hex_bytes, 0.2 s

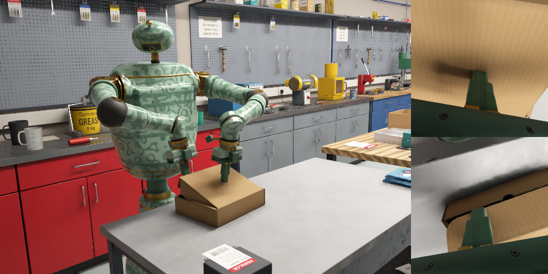R -85 414 1331, 16 99 -4, 76 -10 64, 0. L 54 409 1294, -13 99 8, 76 5 65, 0. Base. Camera 525, -1 19 98, 100 4 0

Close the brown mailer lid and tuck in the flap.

7D27F883D80079A7FDFF4806803814800800800FFF800800800
